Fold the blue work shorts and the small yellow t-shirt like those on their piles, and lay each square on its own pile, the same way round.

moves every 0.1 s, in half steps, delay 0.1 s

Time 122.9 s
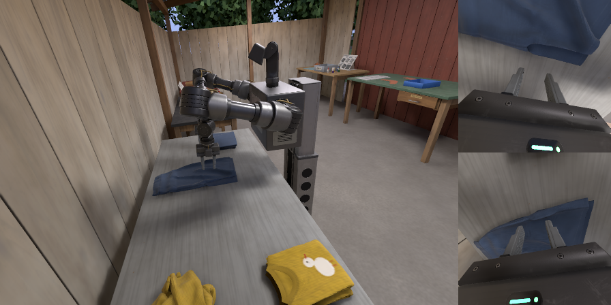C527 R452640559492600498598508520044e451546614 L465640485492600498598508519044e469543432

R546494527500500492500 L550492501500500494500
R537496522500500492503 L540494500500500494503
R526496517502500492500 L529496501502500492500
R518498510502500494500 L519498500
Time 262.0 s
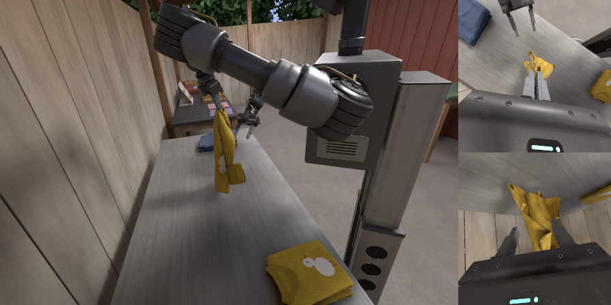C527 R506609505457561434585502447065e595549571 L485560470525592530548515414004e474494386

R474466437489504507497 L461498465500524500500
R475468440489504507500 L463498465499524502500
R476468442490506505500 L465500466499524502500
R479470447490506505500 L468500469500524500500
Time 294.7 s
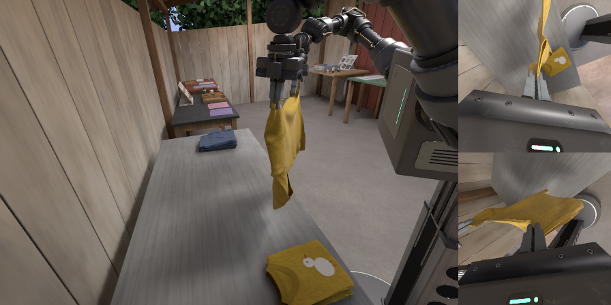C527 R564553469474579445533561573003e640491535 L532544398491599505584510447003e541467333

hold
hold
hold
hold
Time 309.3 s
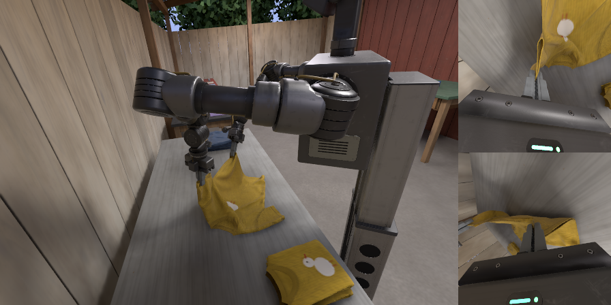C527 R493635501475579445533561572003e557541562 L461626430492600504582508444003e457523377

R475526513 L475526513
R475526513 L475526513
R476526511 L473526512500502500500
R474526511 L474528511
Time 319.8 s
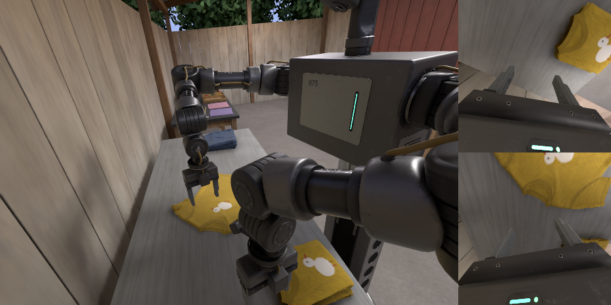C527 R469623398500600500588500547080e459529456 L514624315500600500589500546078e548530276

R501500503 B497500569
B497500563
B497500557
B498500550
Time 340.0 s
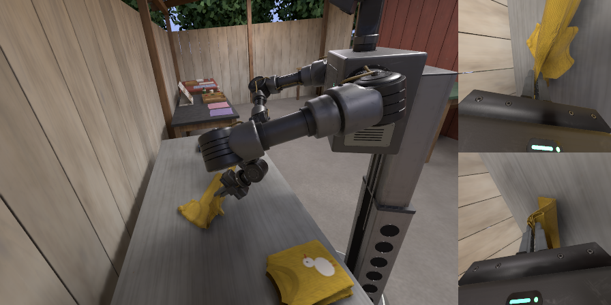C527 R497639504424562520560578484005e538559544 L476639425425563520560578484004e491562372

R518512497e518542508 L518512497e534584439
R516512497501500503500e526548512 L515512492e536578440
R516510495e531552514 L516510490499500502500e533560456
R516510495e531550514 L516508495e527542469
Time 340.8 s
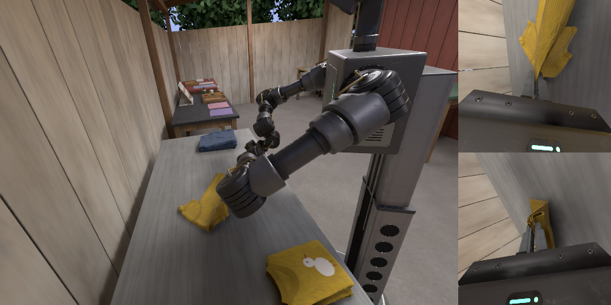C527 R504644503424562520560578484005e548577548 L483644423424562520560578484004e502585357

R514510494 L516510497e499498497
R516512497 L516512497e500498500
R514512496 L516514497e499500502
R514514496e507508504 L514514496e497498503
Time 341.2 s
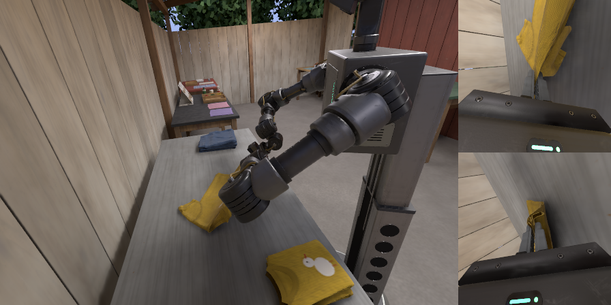C527 R507647502424562520560579484005e551581549 L486647422424562520560578484004e503586356

R514514496e503502503 L514512496e496498505
R516514497e499498497 L513512498e497496510
R514514496e494498494 L513514498e496496511
R513514498e496502492 L512516495e496496511
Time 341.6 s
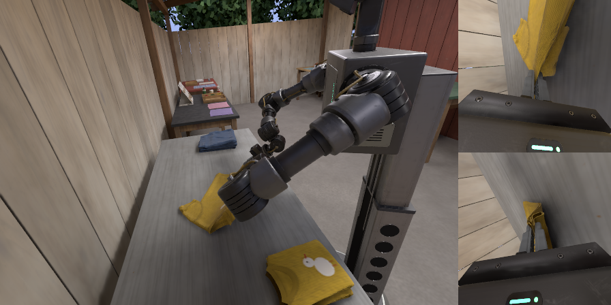C527 R510650501424562520560579484005e551582548 L489649422424562520560578484004e502586357

R511514497e498504493 L513516493e496496511
R512516495 L512514495e496496511
R514516496 L514514496e496498511
R513514498 L513514498e498502512
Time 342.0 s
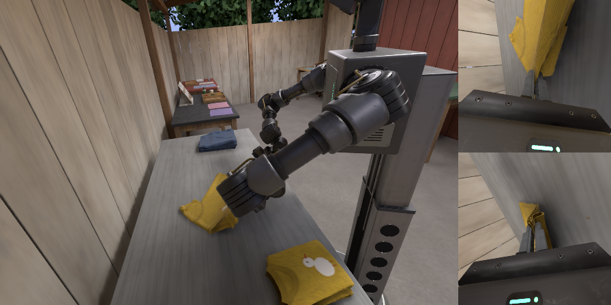C527 R513653500424562520560579484005e550582546 L492653421424562520560578484004e502585360

R513516498 L513516498e501506511
R514516496 L514516496e503508509
R514516496 L514516494e504510508
R516514497 L514514496
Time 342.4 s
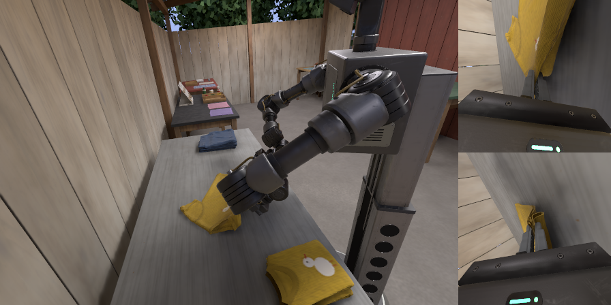C527 R515656499424562520560579484005e550584544 L494656420424562520560578484004e502586362

R516516497 L514516496
R514516496 L516516497
R514516496 L516516497
R514516496 L514516496
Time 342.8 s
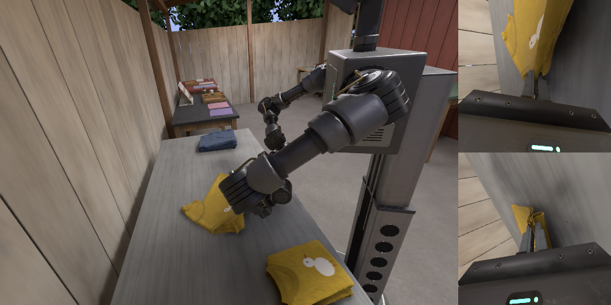C527 R518660498424562520560579484005e550586542 L498660419424562520560578484004e503587364

R514514496 L514514496
R513512498 L514512496
R513512498 L512512495
R511512497 L511512497
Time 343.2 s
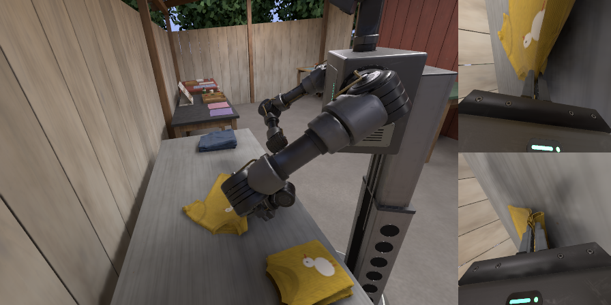C527 R521663498424562520560579484005e550588540 L500663419424562520560578484004e504590365

R511512497 L511512497
R511510497 L512510495
R511510497 L512510495
R514510496 L513510498
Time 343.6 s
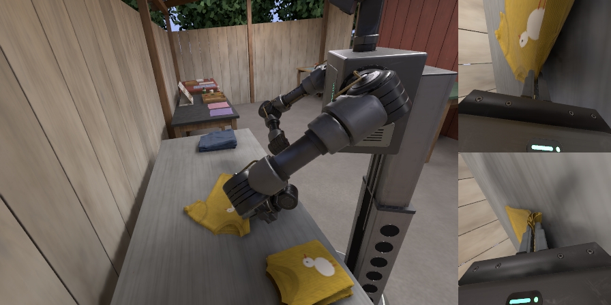C527 R524665497424562520560579484005e550590539 L503665418424562520560578484004e505591367

R512510495 L511510497
R511508499 L509508497
R507506498 L507506498
R505504497 L507504498
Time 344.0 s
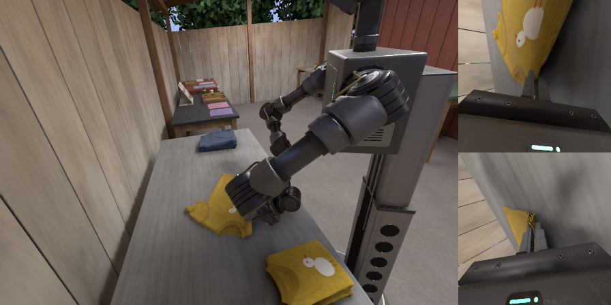C527 R526667497424562520560579484005e551592538 L505667417424562520560578484004e506593368

R504502499 L504504499
L503502499
hold
hold
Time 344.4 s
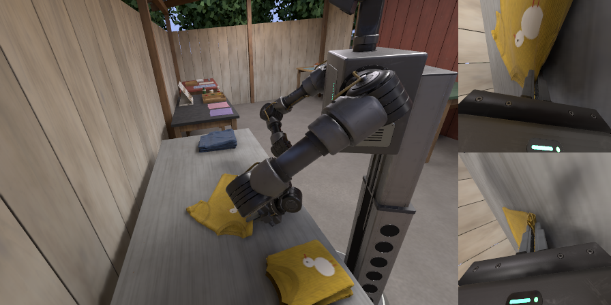C527 R527668496424562520560579484005e552592538 L506668417424562520560578484004e507594368

hold
R501500498500500500510 L500500500502500501510
R501500498501500498503 L500498500502500501504
R498498499 L499496502500500500508
R501500498501500498497 L499496502
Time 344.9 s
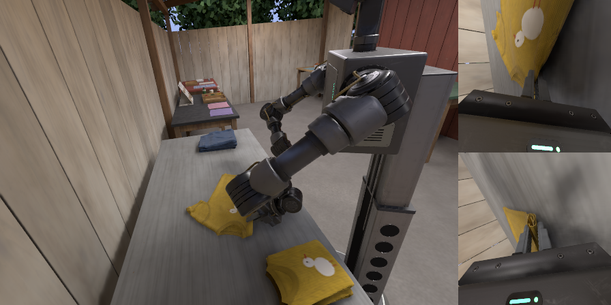C527 R527668496424562520560579484014e552592538 L506668417424562521560578484004e506593368

R499498496500500500504 L499496502500500500505
R499494496 L499496502
L501496503
R503496497501500498500 L504496501
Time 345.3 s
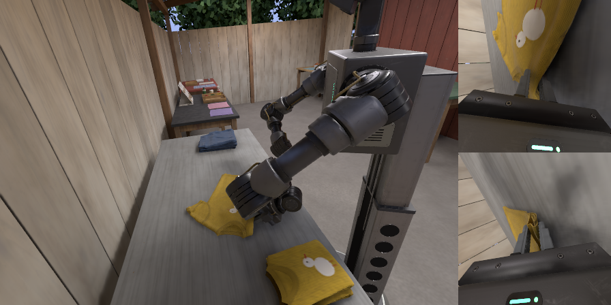C527 R527667496424562520560578484018e553593539 L506667417424562520560578484018e506593367

R506496495 L507498498
R512498495 L513498498
R518500495499500497500 L518498495501500498500
R521498494499500497503 L521498494499500497500
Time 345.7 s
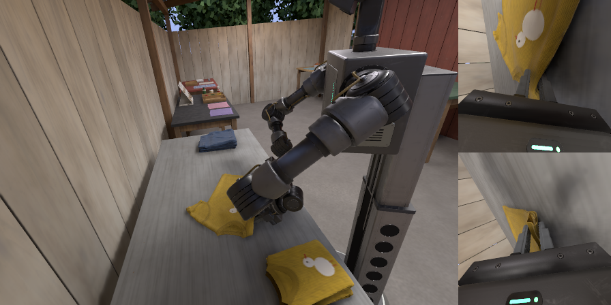C527 R528667495425563520561578485018e555594540 L508667417424562520560578484018e508595365

R523498495 L521498494499500497503
R523500495 L523500495
R523498495499500497500 L525500493
R523498495 L523498495
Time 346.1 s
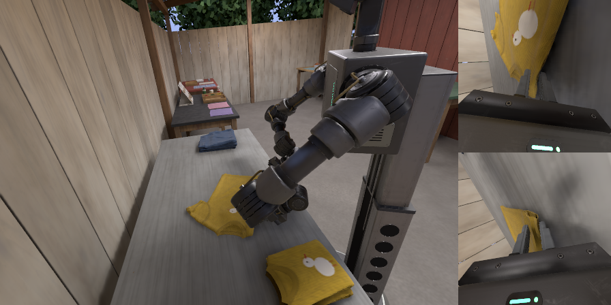C527 R533667494426564520562577484021e559597542 L512666416426564520562577484021e510598362

R520498496 L518498495499500497500
R514498496 L514498496
R509498499499500497507 L509496497501500498507
R504494499499500496500 L504492499501500498500
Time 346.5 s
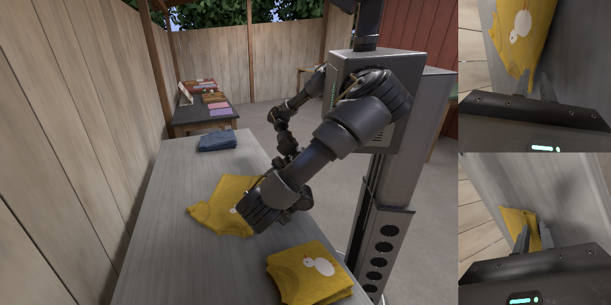C527 R537666493426565520563576484021e563600543 L516666415426565519563576483021e513600359

R500488500499500496513 L500488500499500496506
R497482501499500496500 L497484501498500493500
R496478501497500495506 L496478501497500495506
R496476501497500495500 L496476501499500496500
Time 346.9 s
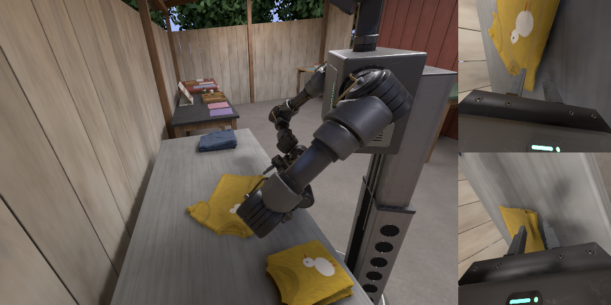C527 R537664493429567519565574483034e566600546 L516664415428567519565574483034e513600355

R493474502500500494505 L493474502500500494504
R489476503497500489500 L489476503497500489500
R484478503495500484505 L486478504495500484505
R478478504495500484500 L479480508495500482500
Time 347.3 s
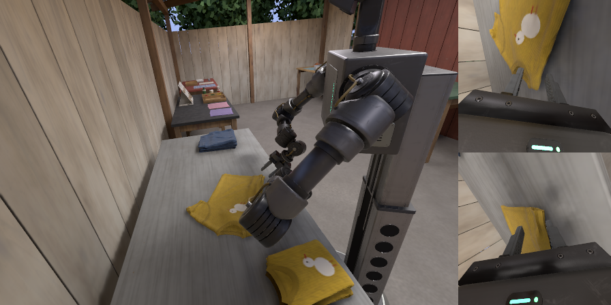C527 R535659493433572519570569482045e573600552 L515659415432571518569570482044e515599347

R472476504495500484505 L472478510497502482505
R467476504496498486500 L469476513498502485500
R464476508495498488500 L467476513497502489500
R462476509497500489504 L463476511497502489505
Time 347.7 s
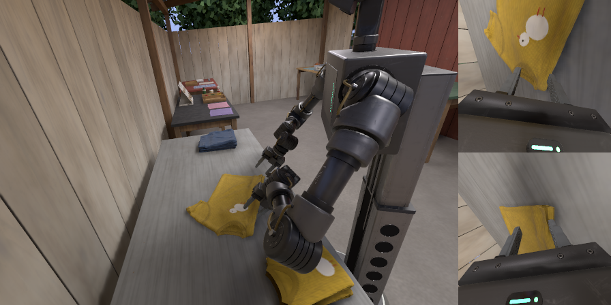C527 R530654494443581516578559480055e595610553 L509654417442580515578560480054e531607333

R458478514498500487500 L457476511497500489500
R453478515496500486505 L453478508496498486505
R449478515497500484500 L446478512495498484500
R445478516497500484505 L443478514495500484505
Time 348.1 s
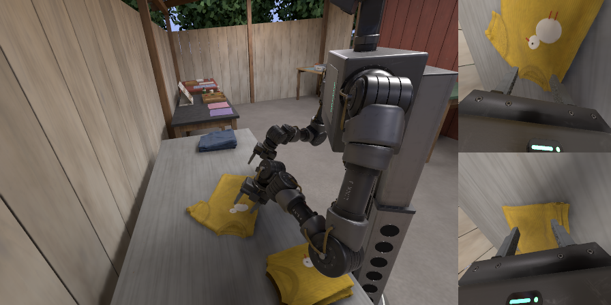C527 R521650497452587513584550478064e611627526 L501650419451586514583551478064e560625345

R443478514495502482500 L442478517495500484500
R444478512495502482505 L444478518495500482505
R447478508495500482500 L449480515495500482500
R453482508495500482505 L456482513495500482505
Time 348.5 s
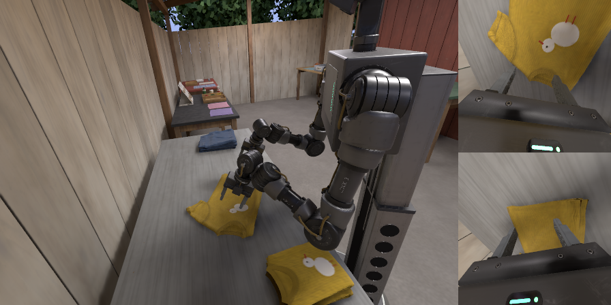C527 R510645500463593510589538476074e598630506 L489645422463592511589539477074e561629369

R460484508496500480500 L462484513493500481500
R467484506496500480505 L469486511493500481505
R475488505495500482500 L477490507495498482500
R487494502495500482500 L486492504495498482500
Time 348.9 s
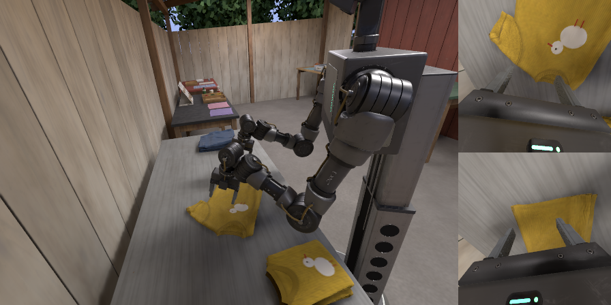C527 R501642502477597506594524475084e582625501 L480642424476597507594525475084e550626382

R496496501497500489500 L495496503496500486500
R500498500499500496500
L502500501500500500500
L502498501
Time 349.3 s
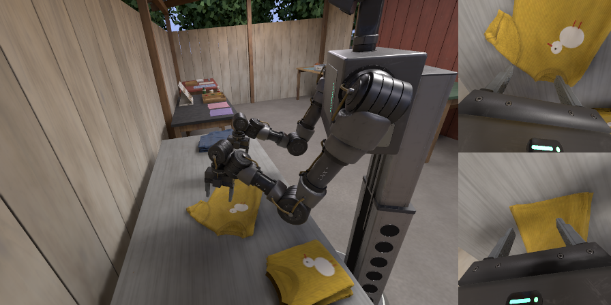C527 R499641503486599504596515475084e576622499 L478641425486599504596515475084e545623387

hold
hold
hold
hold
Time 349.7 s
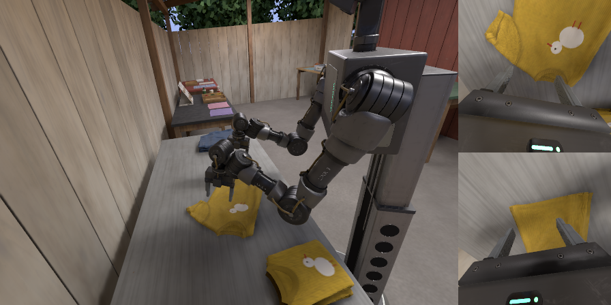C527 R499641503486599504596515475084e576622499 L479641425485599504596515475084e545623387

R500498500
hold
hold
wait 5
R498502499503500509500 L498502499503500509500
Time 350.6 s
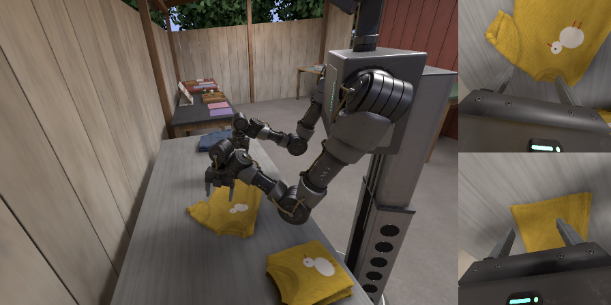C527 R499641503486599504596515475084e576622499 L479641425485599504596515475084e545623387

R496502501506500521500 L494502500504500520500
R495504503507500525500 L494504498505500525500
R493506502505500525500 L494504498507500525500
R493508502505500525500 L492508498507500525500
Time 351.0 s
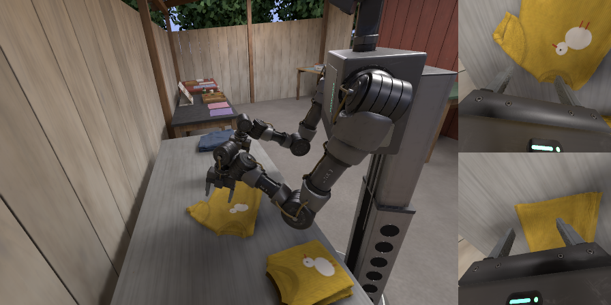C527 R498641503474596507593527476084e581624502 L478642425474596507593527476084e549625383

R491508501507500525500 L490508499507500525500
R493508502507500525500 L490508497507500523500
R493506502507500525500 L492506498507502523500
R494502500505500525500 L494502500507502525500
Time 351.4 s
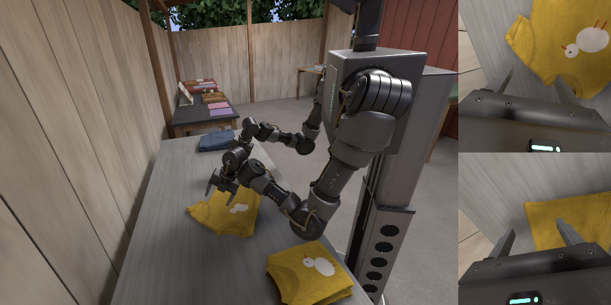C527 R496643503457590512587544477084e589627509 L476643424457590511587544478084e553627373

R494500500505500523500 L494500500505500523500
R496500501503500516500 L496500499504500514500
hold
R500500500 L501502503
